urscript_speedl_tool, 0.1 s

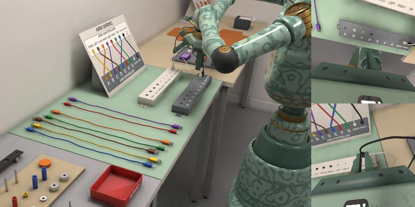R 145 577 1735, -65 71 26, 37 0 93, 11. L 223 550 1458, 1 100 1, 37 -1 93, 23. Base. Camera 729, 3 45 89, 100 -7 0

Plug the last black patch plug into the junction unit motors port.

speedl(in_tool([-0.076, -0.053, 0.130, 0.00, 0.00, 0.00]), a=5) # right
rq_move(255) # right
speedl(in_tool([0.000, 0.000, 0.000, 0.01, -0.02, 0.01]), a=5) # left
rq_move(202) # left
set_base([0.000, 0.000, 0.00])
